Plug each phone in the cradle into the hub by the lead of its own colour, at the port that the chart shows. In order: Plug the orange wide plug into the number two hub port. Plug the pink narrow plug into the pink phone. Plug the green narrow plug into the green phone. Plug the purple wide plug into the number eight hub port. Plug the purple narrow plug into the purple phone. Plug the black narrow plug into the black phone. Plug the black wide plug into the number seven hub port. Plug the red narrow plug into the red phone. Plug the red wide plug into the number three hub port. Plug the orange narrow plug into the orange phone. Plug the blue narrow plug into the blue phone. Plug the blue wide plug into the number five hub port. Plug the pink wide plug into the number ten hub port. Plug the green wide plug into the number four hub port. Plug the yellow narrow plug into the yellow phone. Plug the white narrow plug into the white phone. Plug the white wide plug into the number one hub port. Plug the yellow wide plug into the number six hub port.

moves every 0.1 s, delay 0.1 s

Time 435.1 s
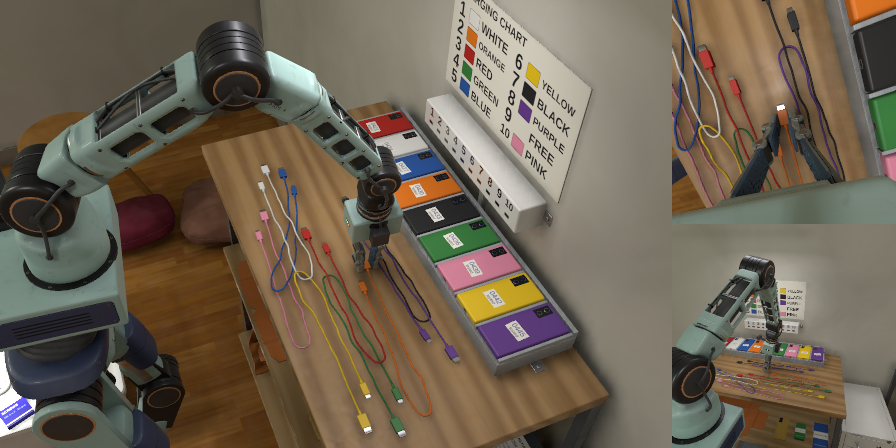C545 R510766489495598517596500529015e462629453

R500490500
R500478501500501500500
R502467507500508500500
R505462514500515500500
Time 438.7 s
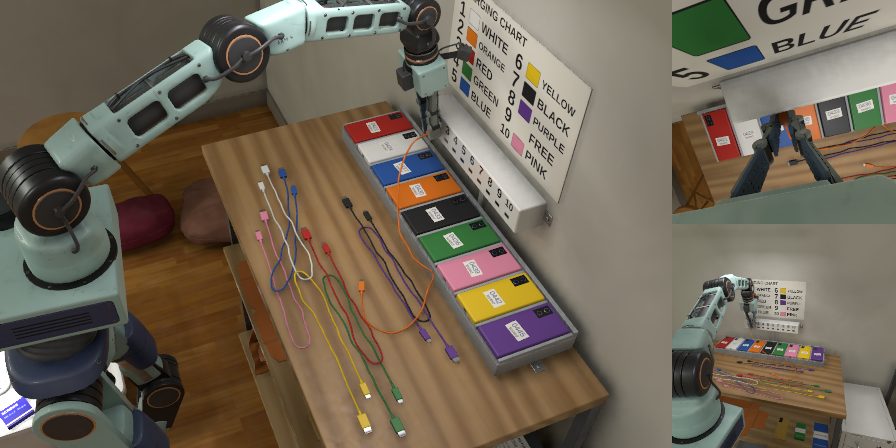C545 R544726546518598508536501407015e456647497

hold
hold
R498499499500500500510
R498499499500500500507
hold
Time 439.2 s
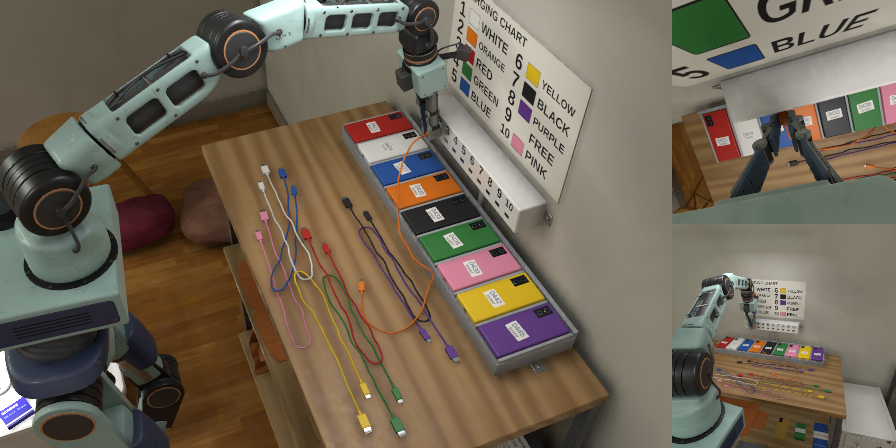C545 R544726546519598509536501407015e455646497

hold
R499495499
R496484498
R486477495500496501500
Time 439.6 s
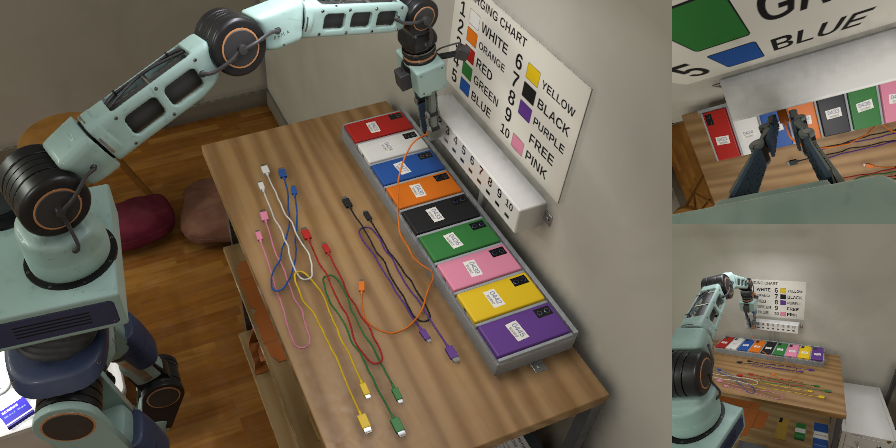C545 R544725546519598509536501407022e455645496

R471478490499490501497
R457488485499484501500
R446503482498479502500
R442516481497475503500
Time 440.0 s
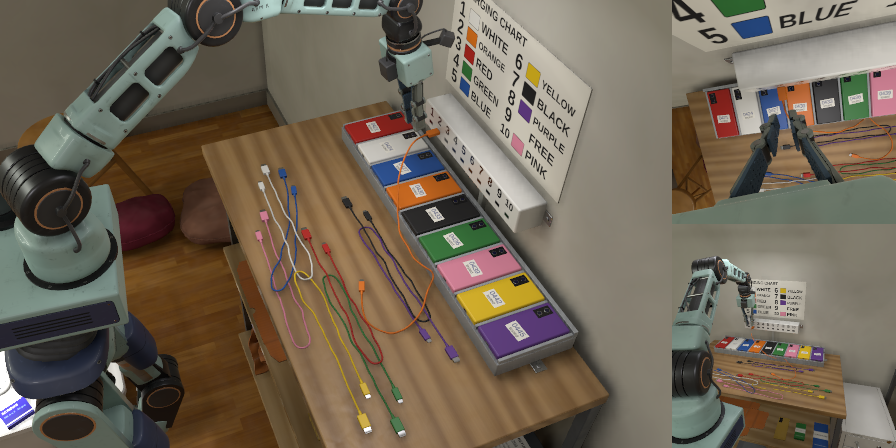C545 R535717543517598510546501411019e446627493

R443523481497472504500
R444526481497469504500
R443529481496467504500e488483487
R445528482496467503500e489487490
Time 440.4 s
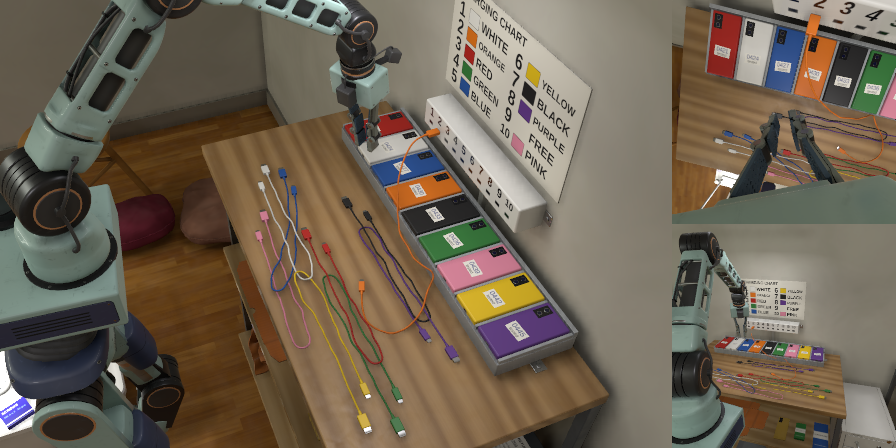C545 R510724534510599512577500436019e436612484

R445528483496468502500
R445529481496468501500
R445528482496470501500
R447527483496473501500
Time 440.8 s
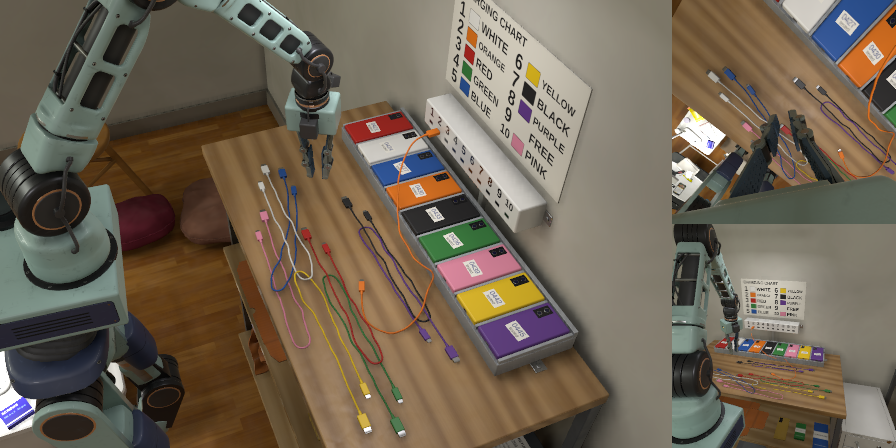C545 R483738525502600510599499486019e432607480

R451525484496477501500
R457522485497482501500
R465518488498487500500
R474515492499492500500
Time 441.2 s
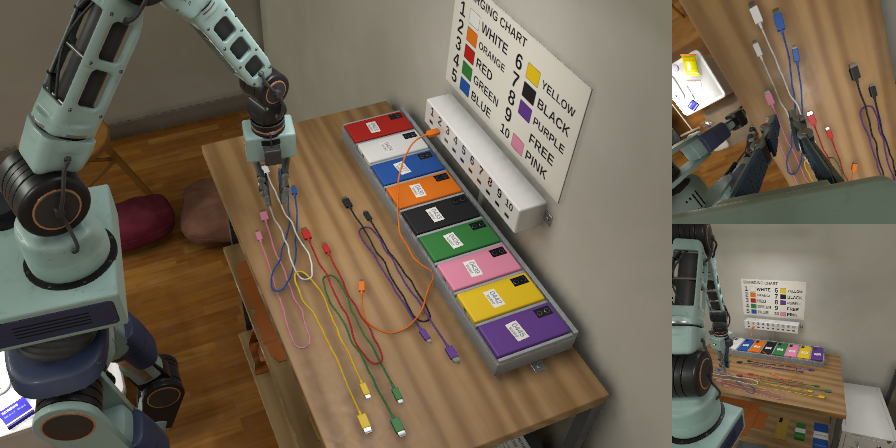C545 R463748519499600505598500519019e429605480

R482513495500496501500
R490510497
R496504498
hold
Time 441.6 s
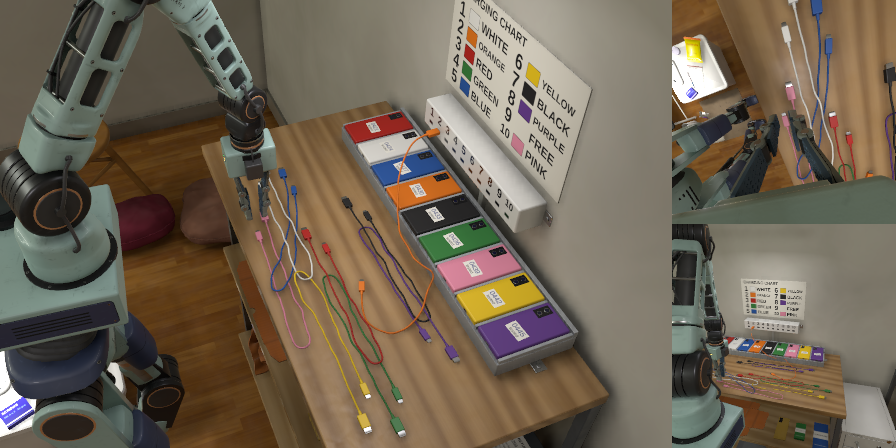C545 R453754515499600504595500530019e429606482

hold
hold
R503515489498500499500
R504528479496500498500
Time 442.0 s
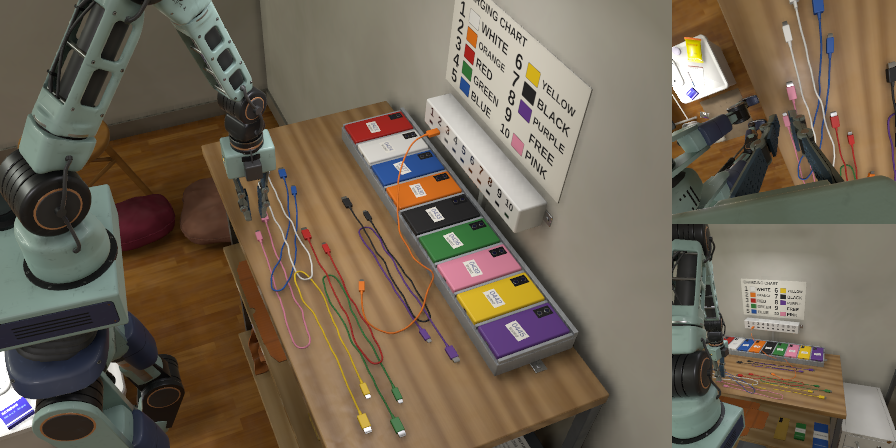C545 R453755515499600504595500530019e429606482

R503528484497500499500
R501519494
R500509499
R500503500
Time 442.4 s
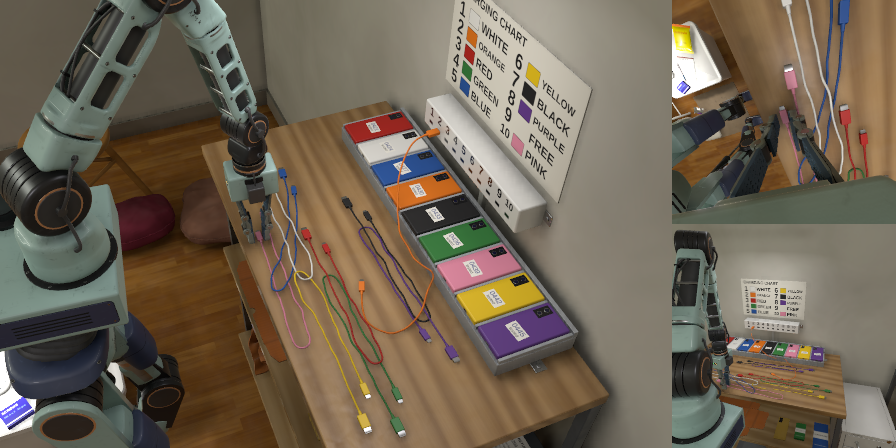C545 R454765509499600500596500530019e434612487

hold
hold
R500501500500500500481
hold
hold
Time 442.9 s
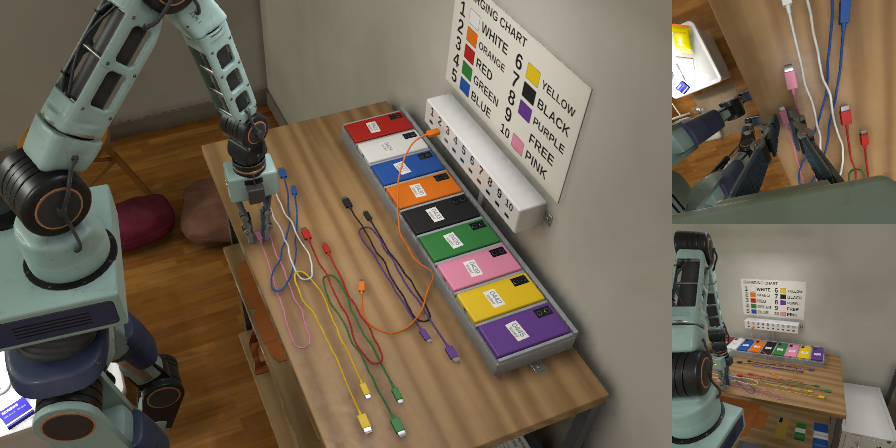C545 R453766509500600500596500530018e434613488

R500500500
hold
hold
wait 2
R500489500
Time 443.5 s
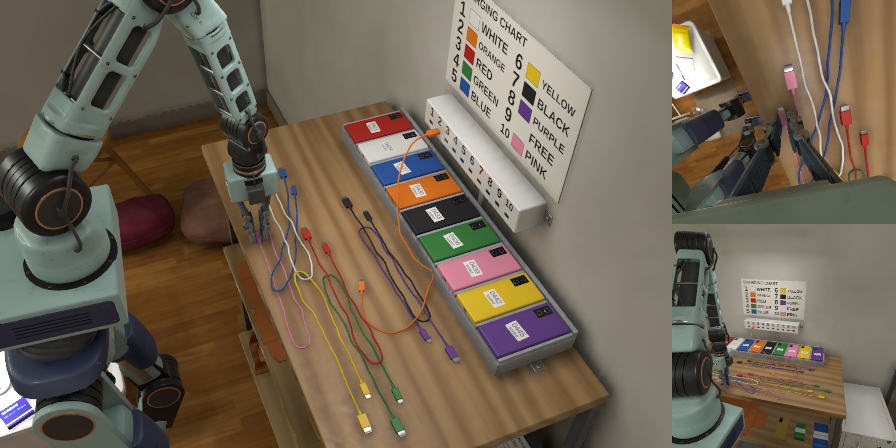C545 R454766509500600500596500530011e434613488

R501477499500501500500
R508468494500505500500
R519465488500511500500
R533471480500516501500
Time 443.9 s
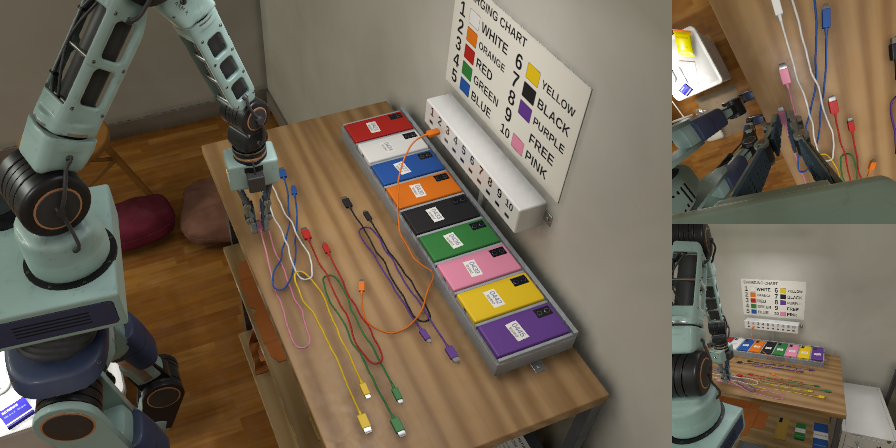C545 R455757508500600501596500526011e430607482

R546479472501521501500
R552486468501524501500
R553489468501527500500e513504487
R552490468501529499500
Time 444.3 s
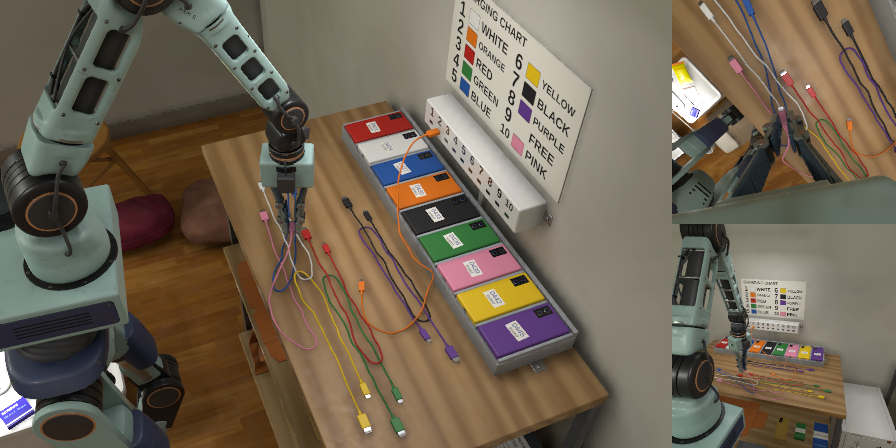C545 R476747496499600502600501492011e432604471

R552490468501529499500
R553490468501529499500
R552491469501530499500
R553490468500530499500
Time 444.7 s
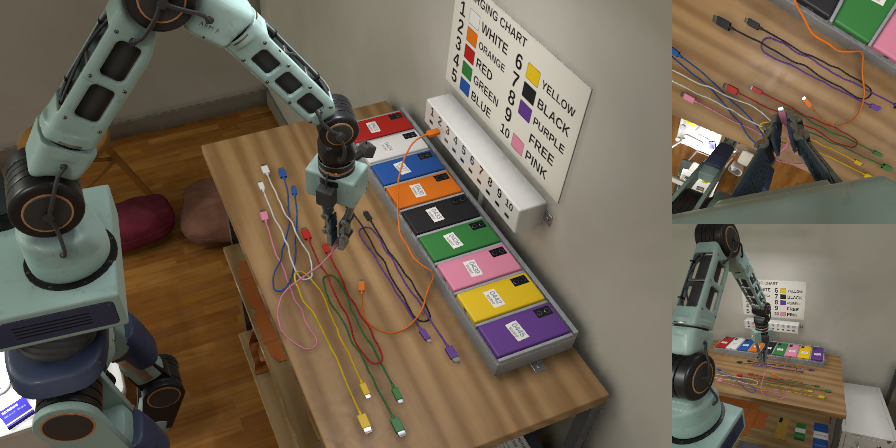C545 R499742482501600504586501449011e439607467

R551491469500528499500
R552497470501527498500
R550507473501525498500
R539523484500520498500
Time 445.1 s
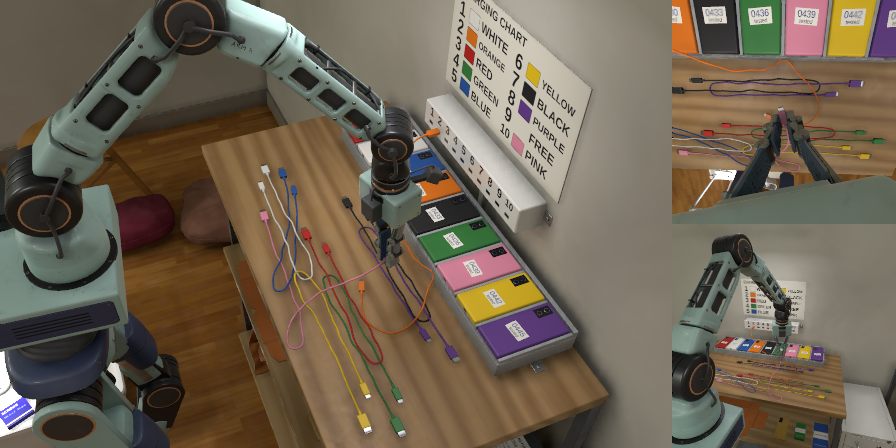C545 R519740470503600504561502421011e449615464

R528537495500516498500
R520537503500512498500
R517528506500507498500
R516517508500503499500
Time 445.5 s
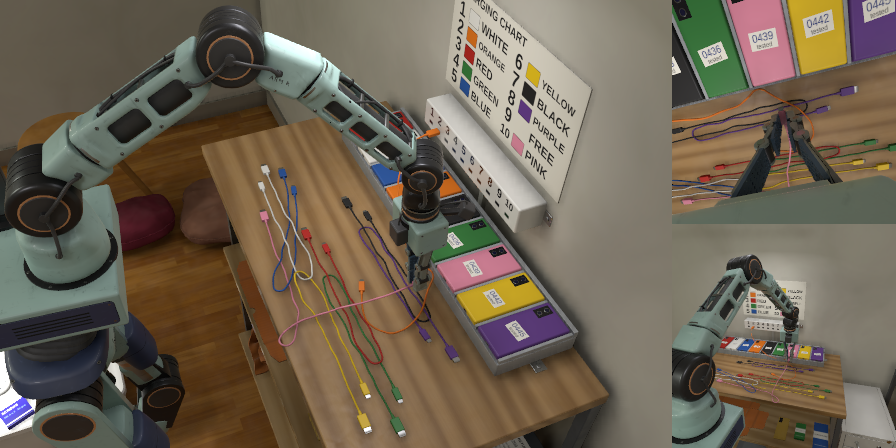C545 R534754466505600503537501407011e460629465

R514507507
R508502504
hold
hold
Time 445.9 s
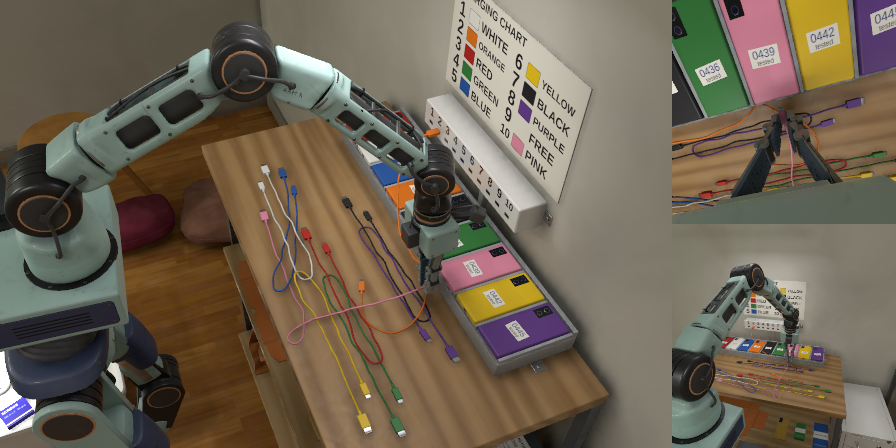C545 R539757469505600503536501407011e464635466

R504499503500500499500
R509499505
R509499505
R508500503
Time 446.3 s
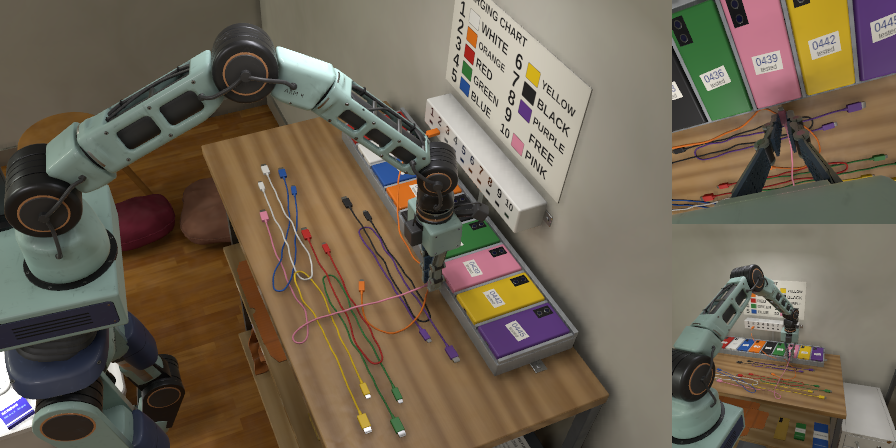C545 R540757470506600503536501407011e464636467

R507500502
R507500503
R508499503
R509498504
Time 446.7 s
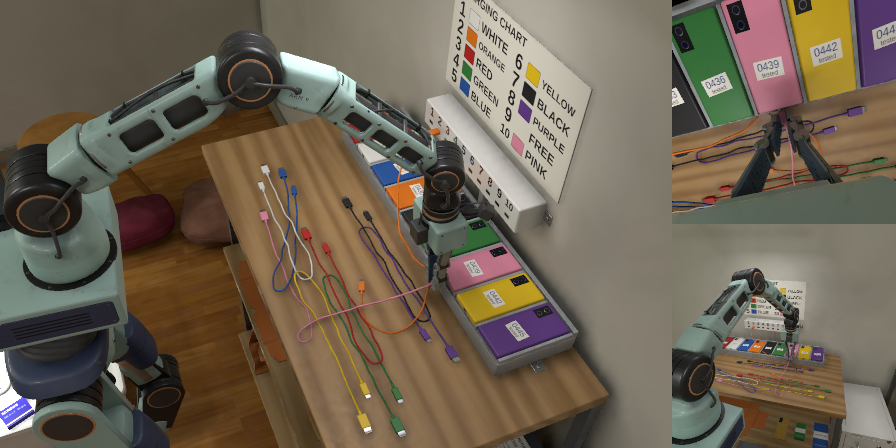C545 R543757470505600503536501407011e466639467

hold
R505499502
R500499500
R496499499
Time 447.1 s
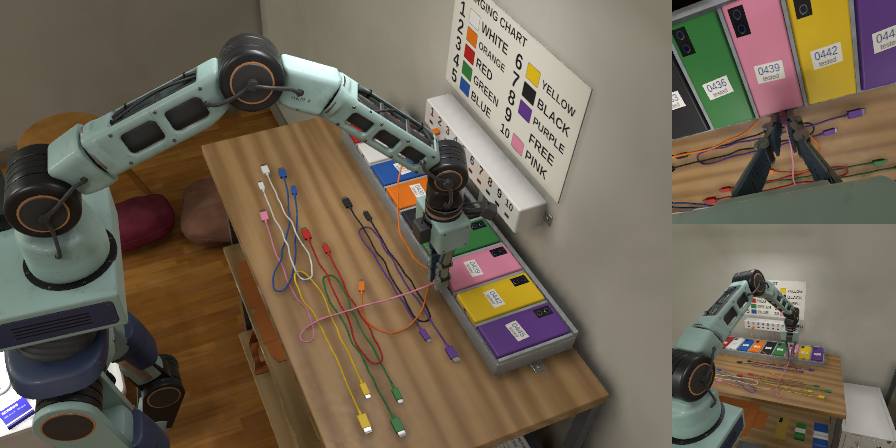C545 R544757471505600503536501407011e466640467

R495499499
hold
hold
R498499499500500501510
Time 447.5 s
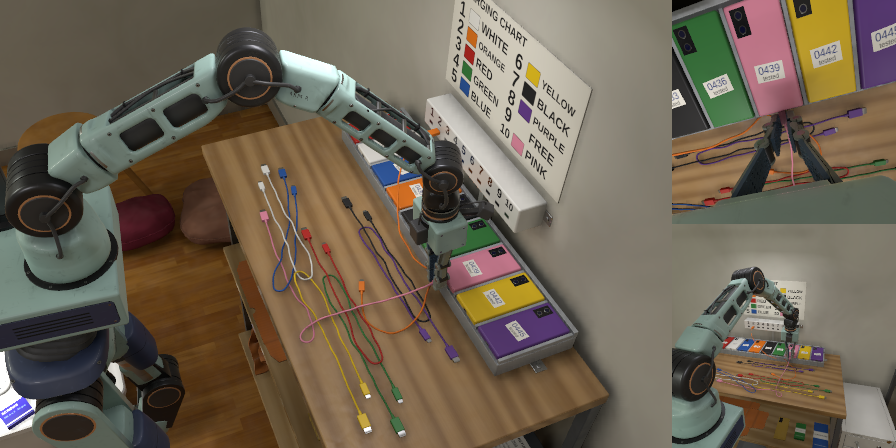C545 R543757471506600503536501407011e465638467

R498499499500500501508
hold
hold
R500498500
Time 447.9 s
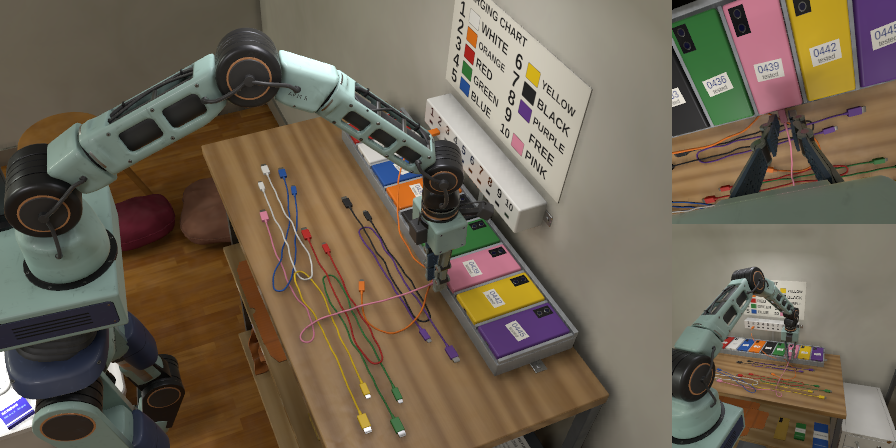C545 R542757470506600503536501407019e465638467

R499489500
R499477500500502500500e492487505
R499464500499509500500e488482507
R499455498499516500500e485479506
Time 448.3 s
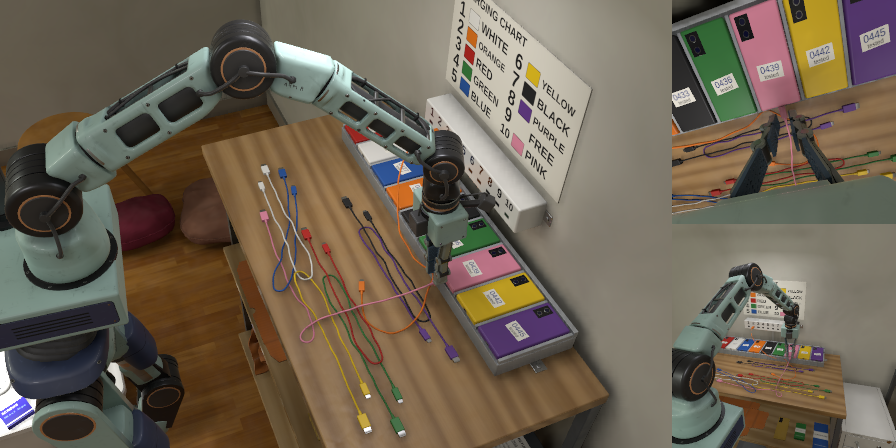C545 R542750470506600503533501406019e464635468

R496449489500525500500
R492452479500532501500
R488478463500537501500
R484507451501540502500
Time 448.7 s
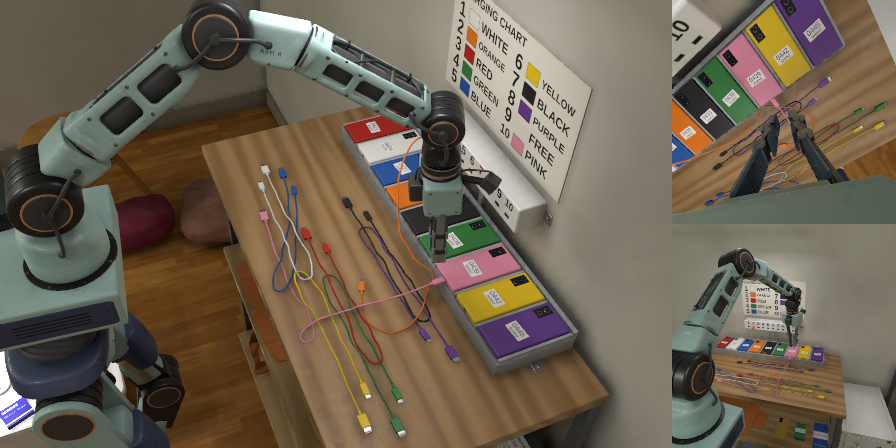C545 R540730464506600500493501400019e456625469

R483522446501540502500
R483526446500540501500
R482527447500540501500
R483526448500538501500
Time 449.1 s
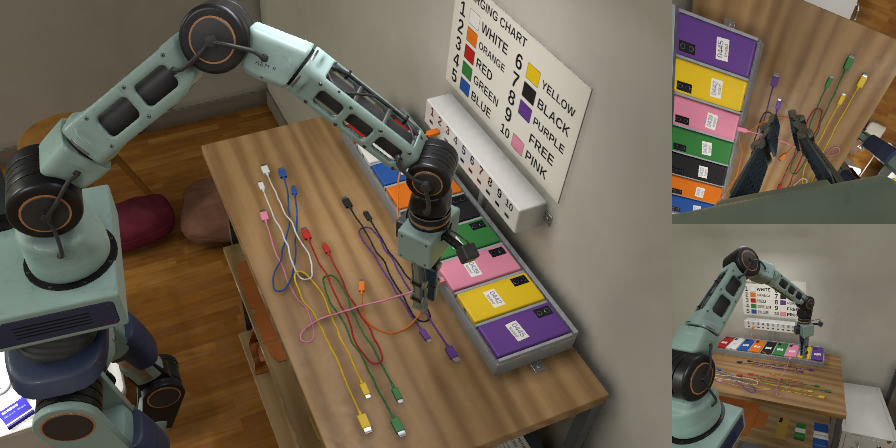C545 R533737444504600498443501418019e457624465

R484526449500534500500
R485524454500528500500e511513488
R487520461500521500500
R490516470500514500500
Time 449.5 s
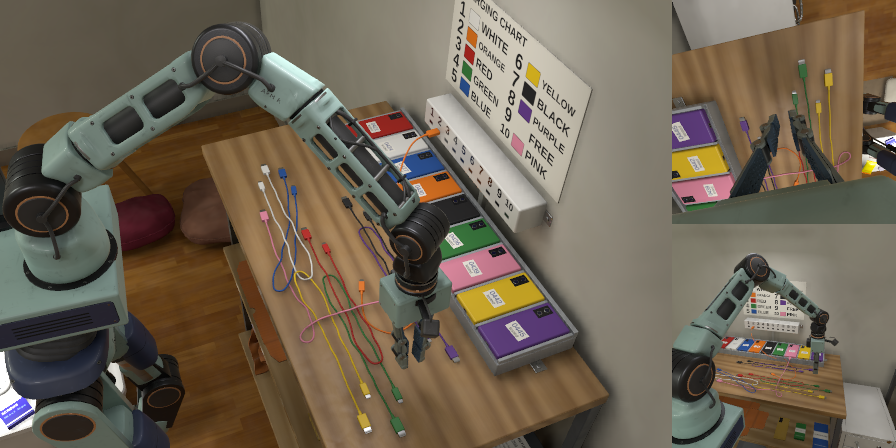C545 R525750420502600498408500461019e462629459

R493513479500508500500
R496511487
R498507494
hold
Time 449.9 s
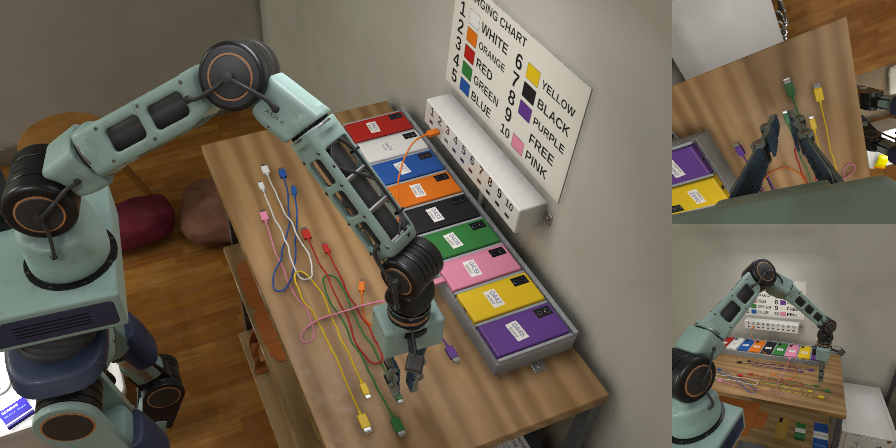C545 R523755411501600498404500471019e464633454

hold
R497513511500498500500
R495526519501497501500
R496526515500497501500
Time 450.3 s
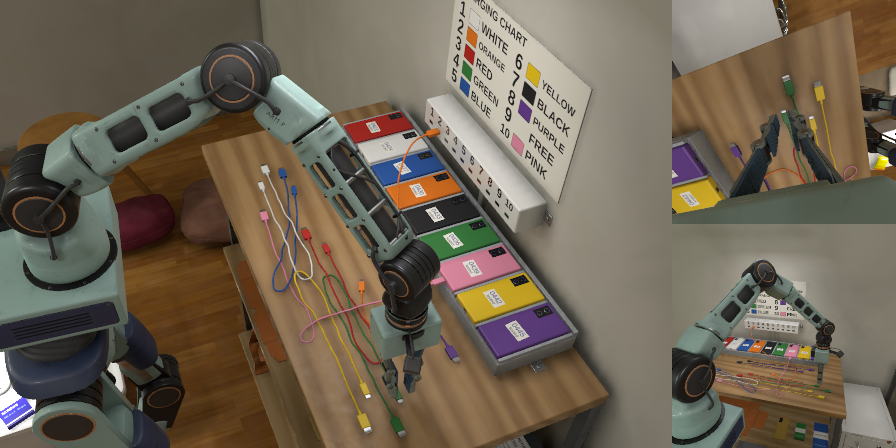C545 R522759414501600498405500469019e465633454

R499519505500499500500
R500510501
hold
R500500500
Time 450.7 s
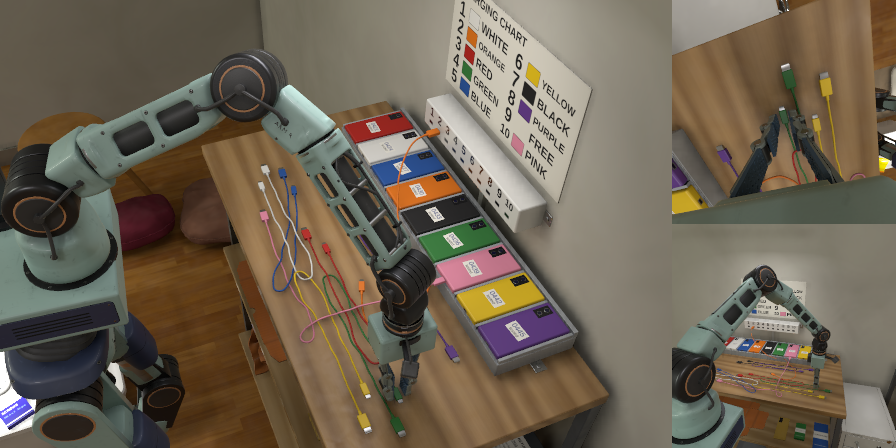C545 R521766417501600498405500467019e467638455

hold
R500500500500500500481
hold
hold
hold
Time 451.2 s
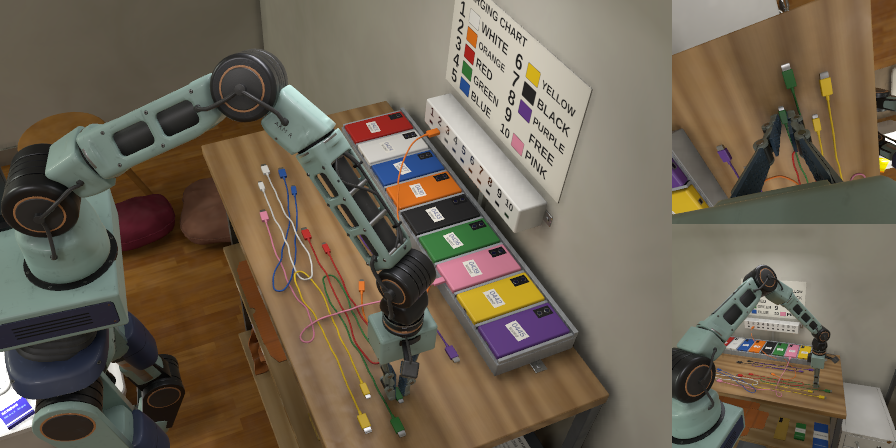C545 R521766417501600498405500467011e467638455

hold
hold
R499488500500499500500
R499475502500497500500
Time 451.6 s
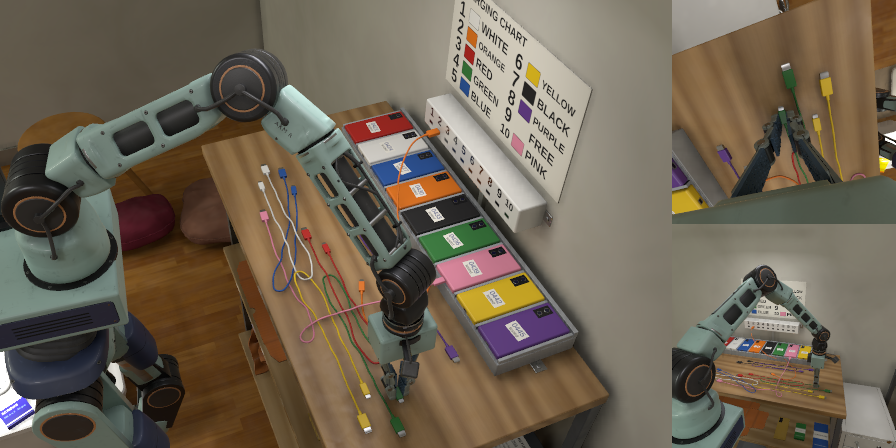C545 R521766417500600498406500467011e467638455

R500465512500491500500
R500463526499484500500
R499469543499475500500
R499477556499468500500
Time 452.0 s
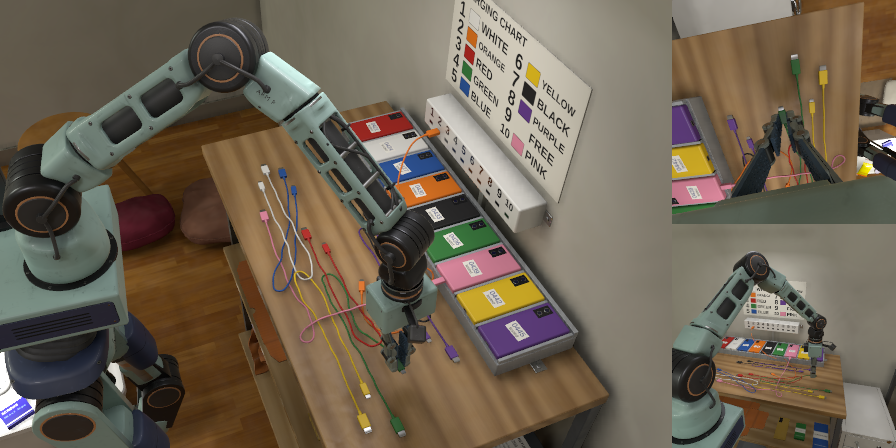C545 R521751425502600498413501450011e461628459

R500483562499464500500
R499487564500461500500e483487521
R499488563500460500500
R499487563500459499500
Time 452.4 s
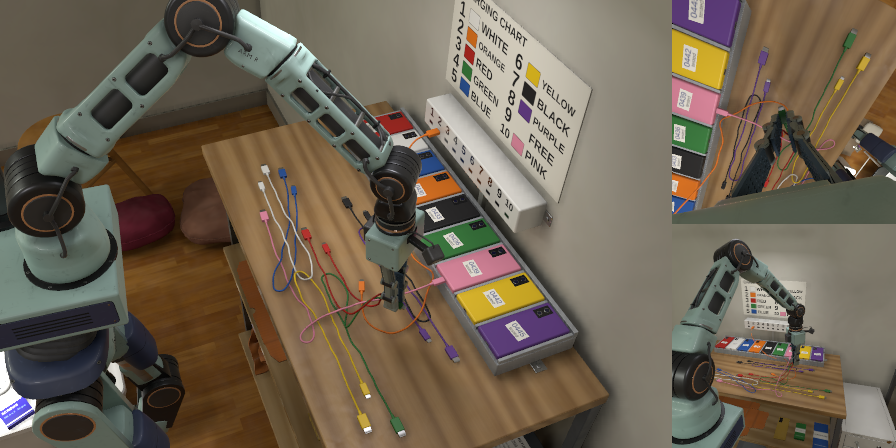C545 R521744452504600498454500411011e452619468

R500490563500461499500
R502497562501462499500
R507516548501467500500
R511533533501473500500
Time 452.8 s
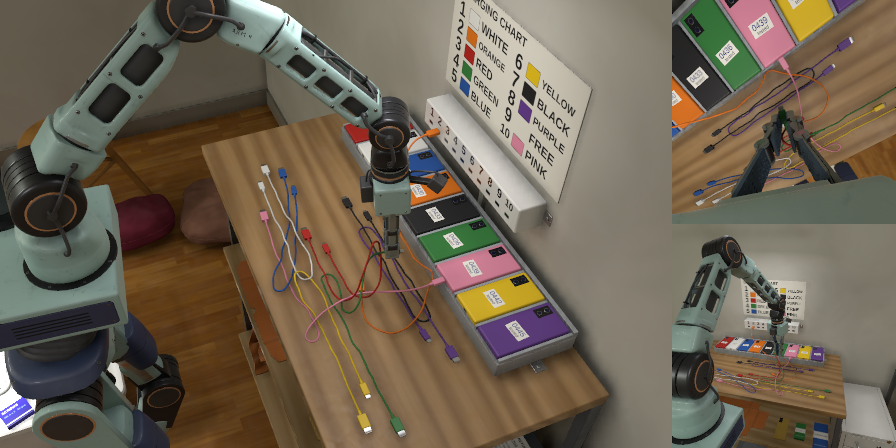C545 R521741479506600501511501401011e447617474

R515538518501482499500
R517531509501489499500
R517519505501494499500
R516508505
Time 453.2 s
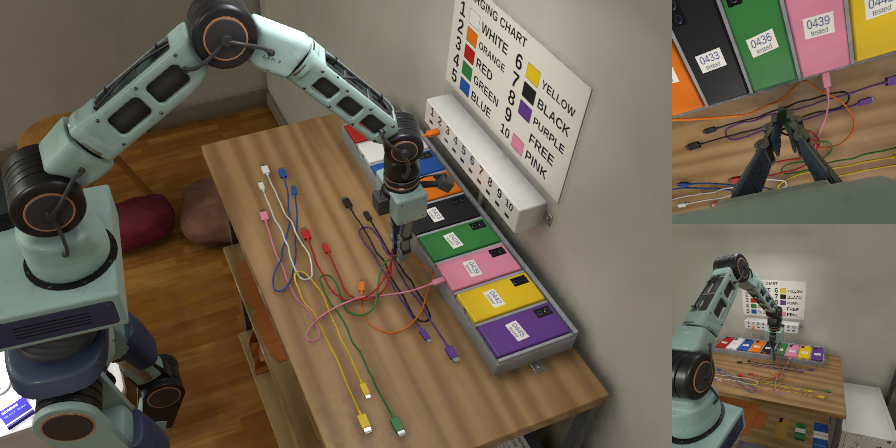C545 R528756486505600503536501407011e456628476

R509501503
hold
R500500499
hold
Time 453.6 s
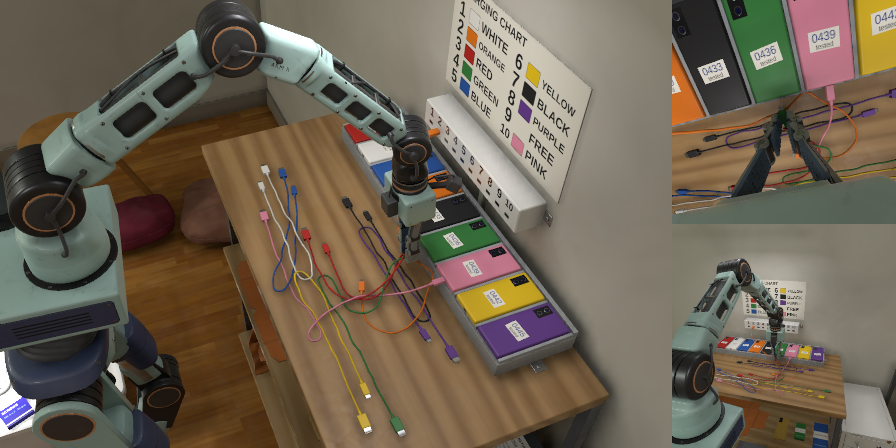C545 R531756487506600504537501407011e459632476

R501500500
R505500502
R509501503499501500500
R510501503
R508501503
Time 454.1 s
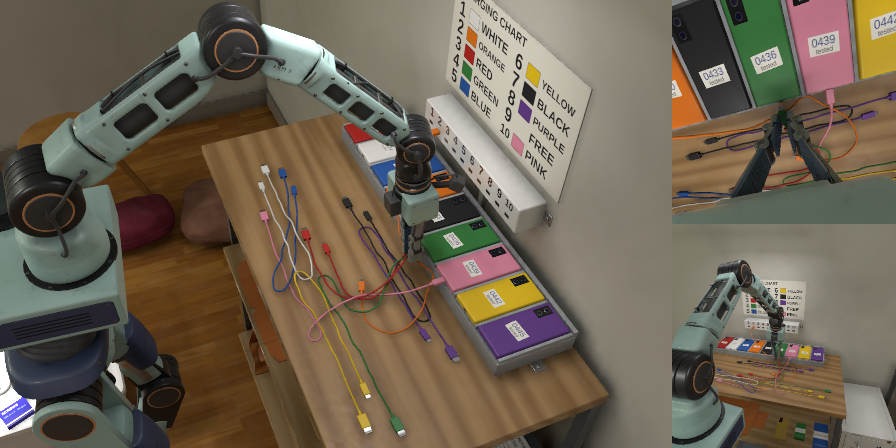C545 R533757488506600503536501407011e460634476

R508500503
R508500503
R508500503
R509500503
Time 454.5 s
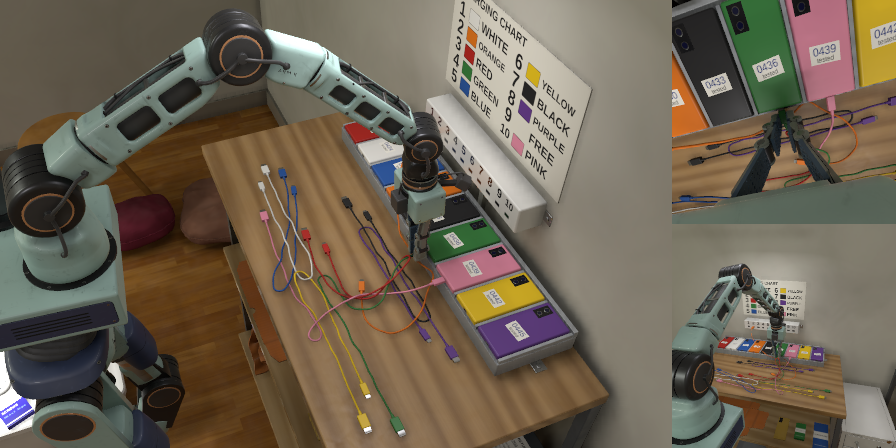C545 R535757489505600502536500407011e461636477

hold
hold
R501500500
R497500498
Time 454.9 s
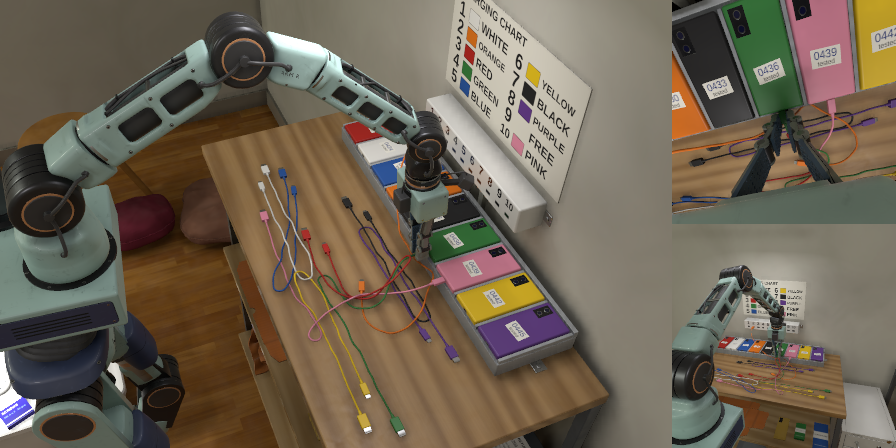C545 R536757489504600502536501407011e461637477

R496500498
hold
hold
R498500499500500501510
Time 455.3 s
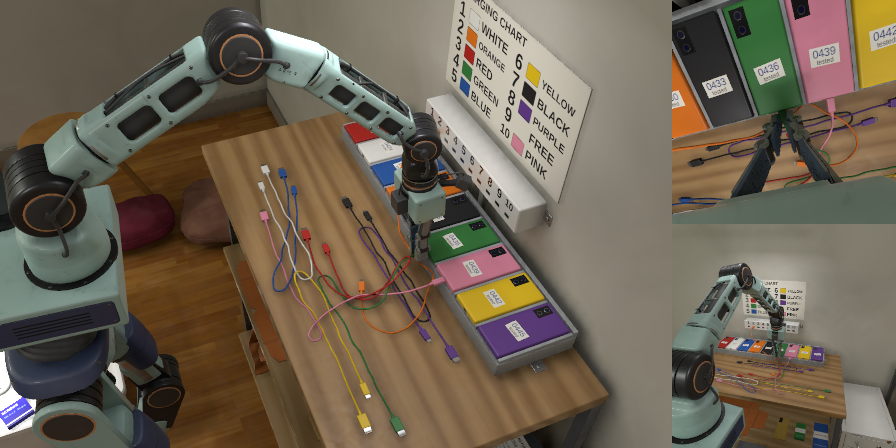C545 R536757489506600503536500407011e461635477

R498500499500500501508
hold
hold
R500494501
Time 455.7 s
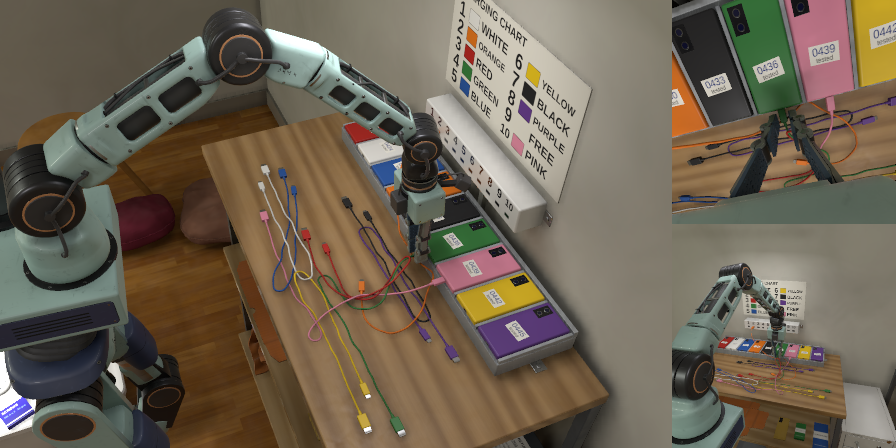C545 R535757489505600503536501407019e461635477

R500482500
R500468500500505499505
R499456499500512499500
R500449494500519499500
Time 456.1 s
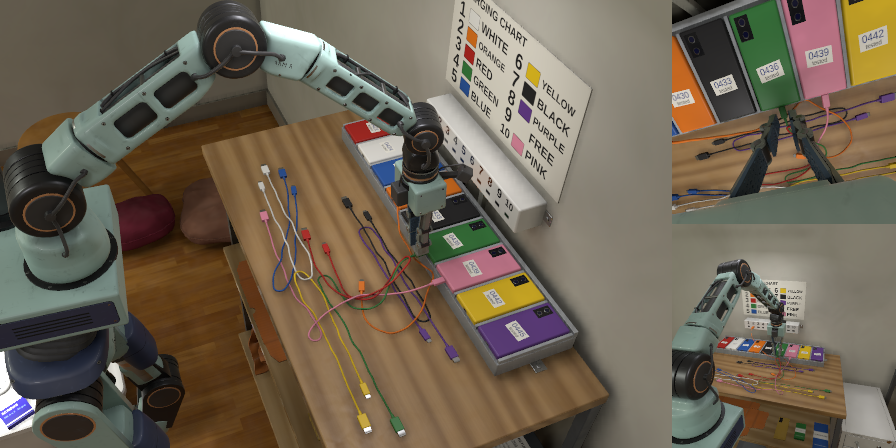C545 R535749489506600503533501406019e458631476

R503446484500525499500
R508457467500531499500
R513478450500535498500e499496494
R517495439500537498500
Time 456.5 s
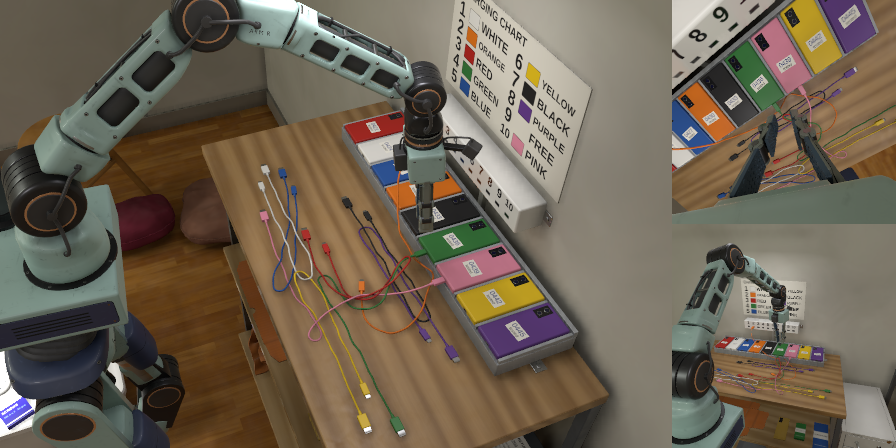C545 R536728482509600500497500400024e451621475

R517504438500537498500
R517507435499538498500
R516510437498536498500
R515517442498533499500
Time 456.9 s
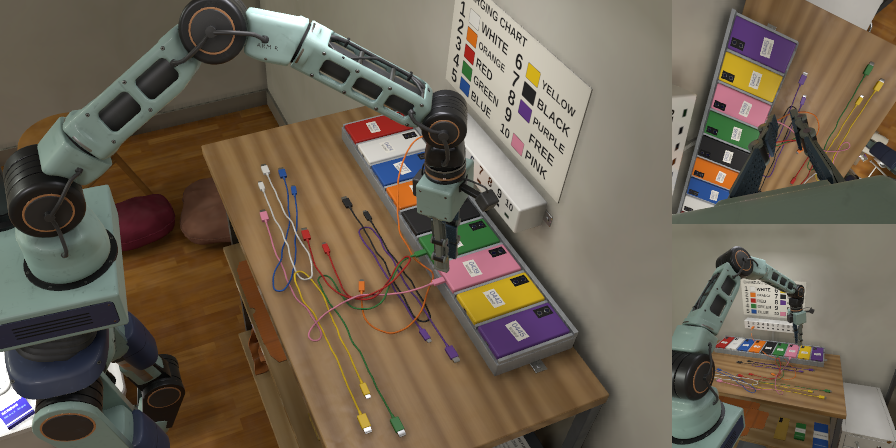C545 R544728454510599495444501417024e456625470

R512528455499527499500
R508536469498522499500
R504536485498515498500
R502531496499509498500
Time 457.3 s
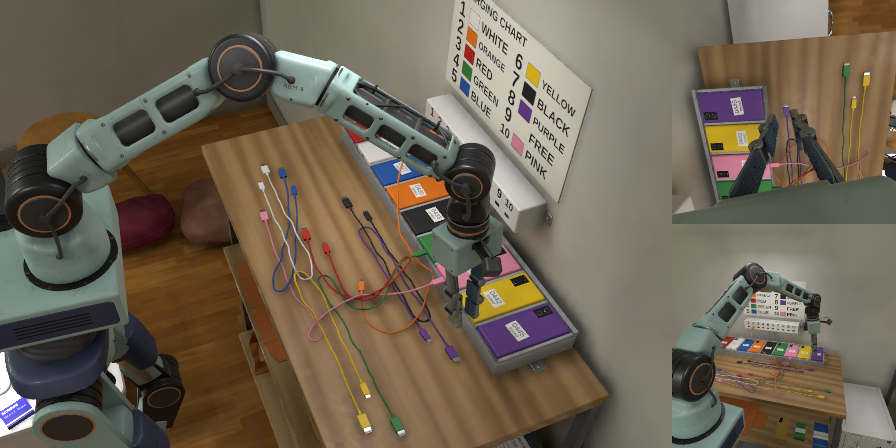C545 R549739434506599488414500449024e466638465

R500524499500505499500
R500515500
R500506501
R500501501
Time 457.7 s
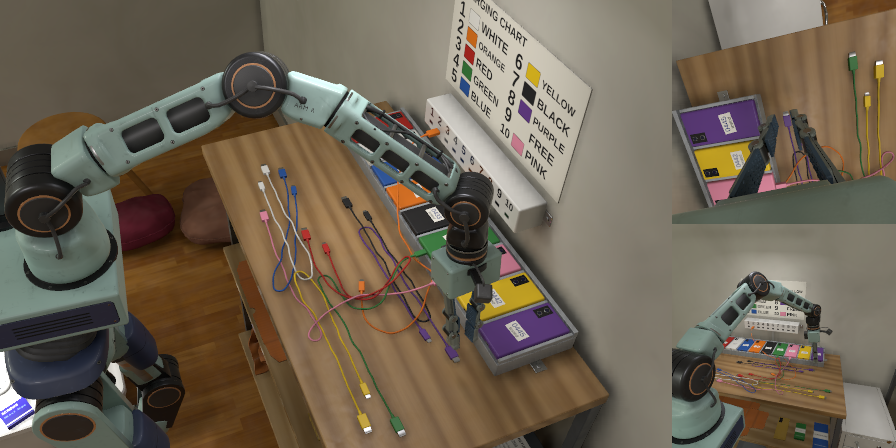C545 R549750432507599487409501458024e468644465

hold
hold
R498511506499502500500
R496523511499504500500
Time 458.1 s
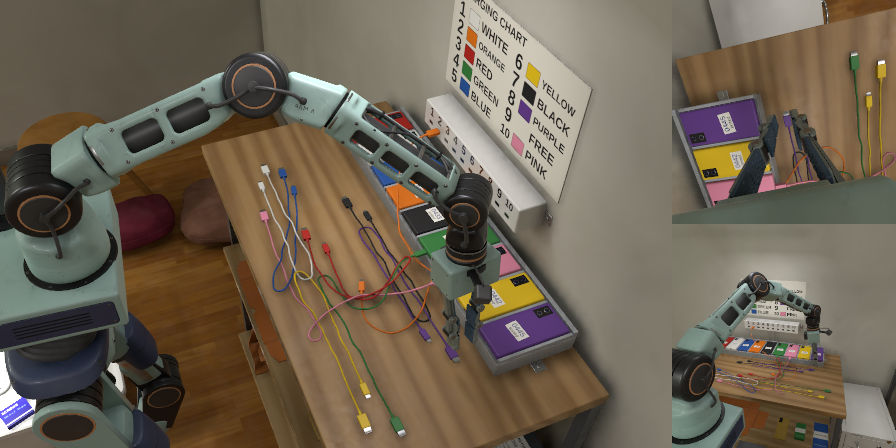C545 R549750432507599487409501458024e468644465

R495530514499505500500
R495528512500504500500
R496523508500502500500
R499517502500501500500
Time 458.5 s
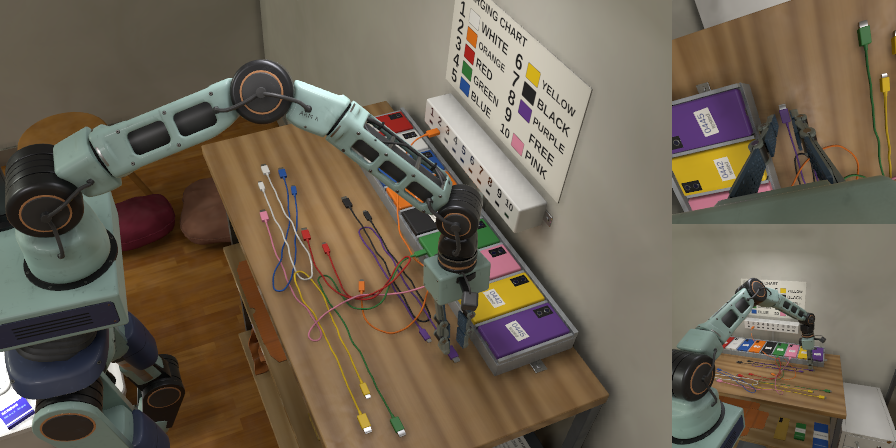C545 R547762438506599486407500463024e470650469

R500510500
R500503499
hold
hold
